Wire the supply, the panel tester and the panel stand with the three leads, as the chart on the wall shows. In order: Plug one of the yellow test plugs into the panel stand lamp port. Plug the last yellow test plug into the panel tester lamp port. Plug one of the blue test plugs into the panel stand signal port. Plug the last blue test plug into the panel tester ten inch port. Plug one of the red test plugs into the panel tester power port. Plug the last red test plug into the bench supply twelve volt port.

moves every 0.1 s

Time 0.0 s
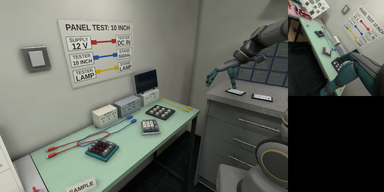C522 R579550402500600500408500539080t513490603i518589604m503590605e583497319

R499500500
Rm500499500
Ri498500500m500484499
Ri496500500m500463488
Ri496500500m501453468
Ri497500500m502465463
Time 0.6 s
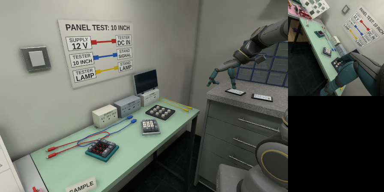C522 R579550401500600500408500539064t513490603i514589604m504545584e583497319

hold
hold
Rm500499494
Rm500500496
B502497498
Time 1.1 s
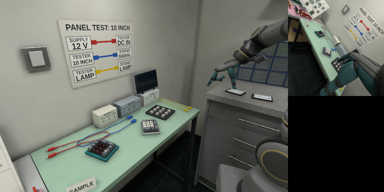C522 R579550401500600500408500539060t513489603i513589604m505536563e583497319

B506490492
R499500502 B511479484
B517467476
B522457469
B526450463
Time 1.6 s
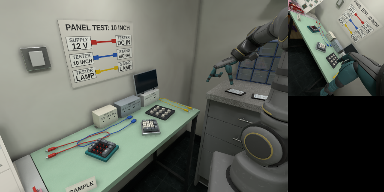C522 R585550418500600500411500546060t513489603i513589604m505536563e583497334

B528444458
B530439455
B532436454
B532437454
B530439455
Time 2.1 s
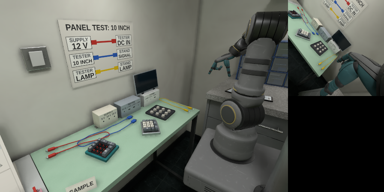C522 R601550453500600500419500559060t513489603i513589604m505536563e586497368

B528444458
B525451464
B521460470
B516469477
B511480485
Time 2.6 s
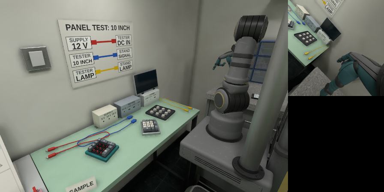C522 R616550475500600500426500568060t513489603i513589604m505536563e592497394

B505491493
hold
hold
hold
hold
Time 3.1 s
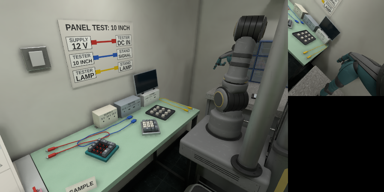C522 R617550476500600500427500568060t513489603i513589604m505536563e593497397

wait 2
Re500504500
R499499501
Re500511499
Re500514499
Re500519499
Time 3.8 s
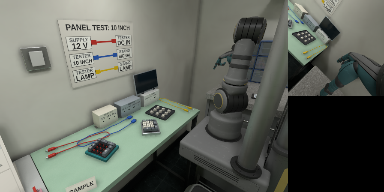C522 R617550476500600500427500568060t513489603i513589604m505536563e593499397

Re500521499
R500499500e500524500
Re500526501
Re500528502
Re500529503
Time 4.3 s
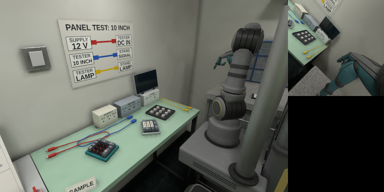C522 R617550475500600500427500568060t513489603i513589604m505536563e593508397

Re500530505
Re500531506
Re500531507
Re500531508
Re500531510
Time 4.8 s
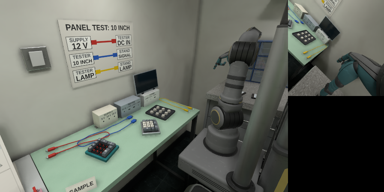C522 R617550475500600500427500568060t513489603i513589604m505536563e593519399

Re500531511
Re500531512
Re500531513
Re501531514
R499501501e501529514
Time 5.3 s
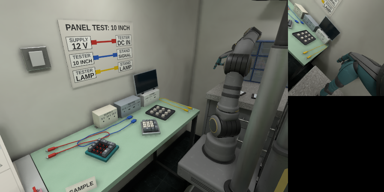C522 R617550476500600500427500568060t513489603i513589604m505536563e592530403

Re501525513
Re501520511
Re501516509
R500501501
hold
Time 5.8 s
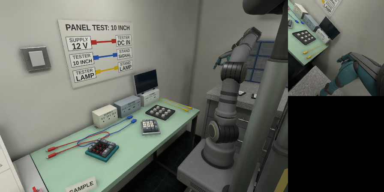C522 R617550476500600500427500568060t513489603i513589604m505536563e593538407

hold
hold
R491507505t500502501i500498501
R482514511500501500500t500507501i500493501
R474520516500505500500t500512501i500489501
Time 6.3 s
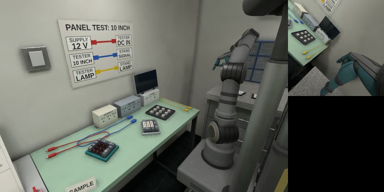C522 R615552477500600500427500569055t513493604i513583606m505536563e592538406

R471522518501510499500t500512501i500488501
R471522517501517498500i500492499
R471522517502523497500t500506499i500492499
R469524517503530496500t500503498i500490499
R465527517503535496500t500507499i500488500
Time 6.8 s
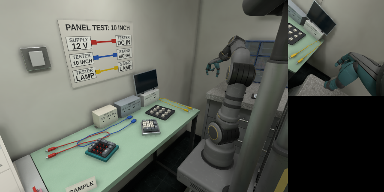C522 R604561483503600501447501585033t513506605i513567605m505536563e592537395

R461530515503539495500t500510500i500489500
R459532510503541494500t500511500i500496500
R458533503502542494500t500511500i500496500
R459533495502542494500t500506499i500491498m500500499
R460533486502542494500t499500500i500499500
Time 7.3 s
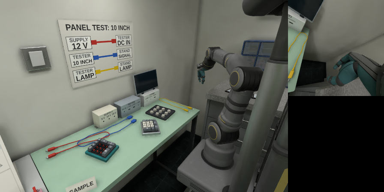C522 R589573485510600499497502600013t513520604i513555604m505536562e591538383

R462532480501542494500t500501500i500501500
R464531476500543494500t501513497i502490497m500500499
R467531475499543495500t500502500i500501500m500500501
R469530476499541495500t500506499i500496499m500501500
R472530479499538495500t499495501i498506502m500500501
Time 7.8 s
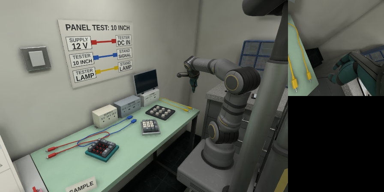C522 R577585475514599492548500588007t513525604i514553604m505537562e585538380

R475528483498532496500i499504501
R477527487498527497500
R477528490498520498500
R477529492499514499500
R479528494
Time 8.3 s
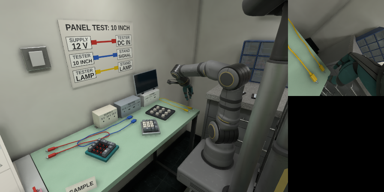C522 R568596470515598485572500569013t512521604i513558605m505536563e583537389

R483523496
R489516498
hold
hold
hold
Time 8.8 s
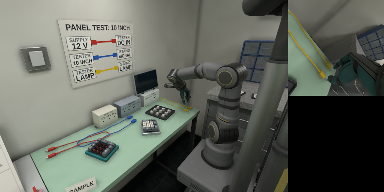C522 R564601469514598485574500568013t512521604i513558605m505536563e583537393

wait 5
R500500501
R500500502
hold
hold
hold
hold
R500510501500501500500
R500521502499502500500
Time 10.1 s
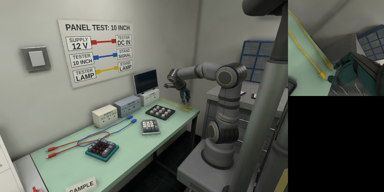C522 R564601470514598485574500568013t512521604i513558605m505536563e583537393

R500531502499503500500
R501535502499503500500
R501531501
R501525500
R500516500
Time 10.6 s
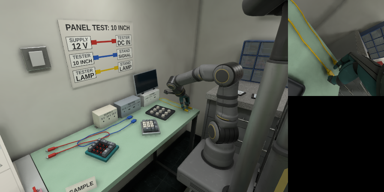C522 R565612470514598484576500565013t512521604i513558605m505536563e582537399

R500509500
hold
Rt500503500i500498500
R500501500t500505500i500496500
hold
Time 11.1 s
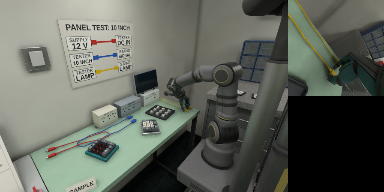C522 R565614470514598484576500565011t512523604i513557605m505536563e582537400

Rt500504500i500495500
Rt500503500i500495500
Rt500503500i500494500
Rt500504500i501493499
Ri501492499
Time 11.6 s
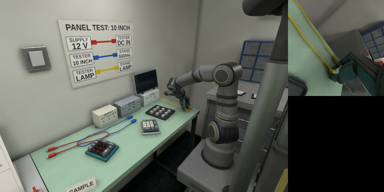C522 R565614470514598484576500565004t513528604i512554606m505536563e582537400

Rt500504500i501492499
Rt500504500
Rt500502499i501494498m500500499
Rt501507497i502489496m500500498
Rt502512495i503485494m500500497
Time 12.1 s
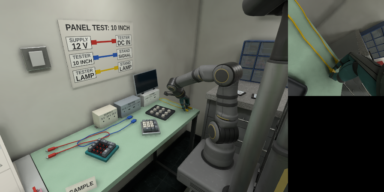C522 R565614470514598484576500565001t513530604i513551606m505536562e582537400

hold
Rt501512496m500500497
hold
Rm500500497
hold
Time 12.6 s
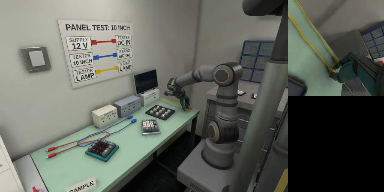C522 R565614470514598484576500565000t513531604i514550605m505537557e582537400

hold
R498490500m500500497
R497478500
R494467500500495500500t501510496i501489496
R491462499500490500500t501506498i500493498m500501498
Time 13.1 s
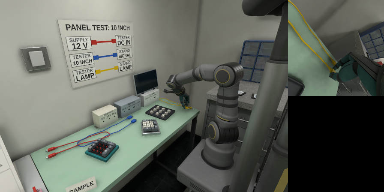C522 R564608470514598484575500566000t513530604i514550605m505537554e582537398

R488464498500482500500t501505499i500494499m500501499
R486468497500475500500m500501500
R484470497500468500500i501494498m500500501e502505463
R482471496500462500500
R480471496500457500500
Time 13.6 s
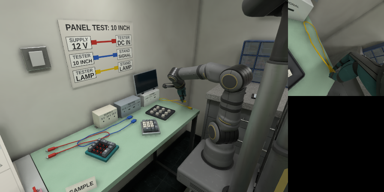C522 R559596469518598490547500588001t513530604i513550605m505537554e583538386

R479471496500454500500
R478471497500453501500t501507498i501493498
R477472500501452501500t500508497i501492497
R477476507501452501500t501509497i502490497m500500499
R478481514501452501500t501510496i502489496
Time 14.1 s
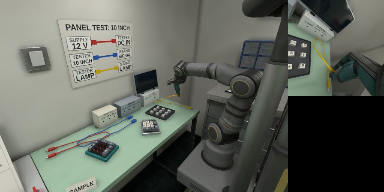C522 R550586469520598502488500599001t513530604i513550605m505537554e588540376

R482490522500452500500t501512496i502488496
R488500528500452500500t501513495i502487495
R493508532501452500500
R498514533501452501500
R501517533501452501500
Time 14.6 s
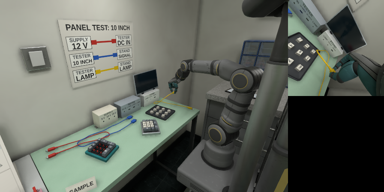C522 R546587479515598513433501574000t513531604i513550605m505537553e593539384

R501519532501452501500
R498521530501451500500
R493522527502451501500
R486522520502451501500
R479520511502451501500
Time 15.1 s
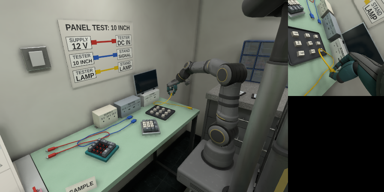C522 R544595489505598519402501521000t513531604i513550605m505537553e587538400

R474516501501451501500
R471513492501452501500
R471509486500452501500
R472506482500454501500
R474505481500457501500
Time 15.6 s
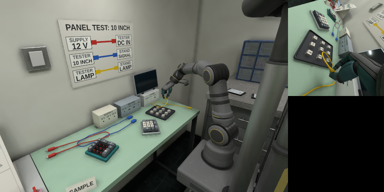C522 R533599485492598519408500461000t513531604i513550605m505537553e577541413

R475504482500462501500
R476505483500468500500t500508497i501491497
R474506483499474500500t500505499i501494499
R471509483499482500500
R468511484499489500500i501494498m500500501
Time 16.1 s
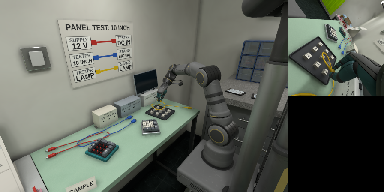C522 R523602478486598514429500430001t513530604i513550606m505537553e572545419

R472514489
R478515495
R487512500
hold
hold
